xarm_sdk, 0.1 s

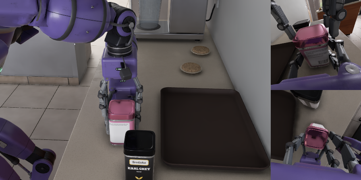R 526 -215 123, 0 0 -100, -100 -4 0, 81. L 526 -207 51, 4 -95 -31, -100 -4 0, 73. Camera 592 -901 594, -3 85 -52, 100 4 0
right.set_servo_cartesian([526.3, -214.5, 123.5, 180.0, -0.1, -87.8])
right.set_gripper_position(536)
left.set_servo_cartesian([525.8, -207.3, 50.9, -179.1, -72.0, -88.6])
left.set_gripper_position(486)

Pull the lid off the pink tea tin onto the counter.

right.set_servo_cartesian([526.4, -214.6, 128.0, 180.0, -0.1, -87.8])
right.set_gripper_position(471)
left.set_servo_cartesian([525.8, -207.4, 48.9, -179.5, -72.0, -88.3])
left.set_gripper_position(420)
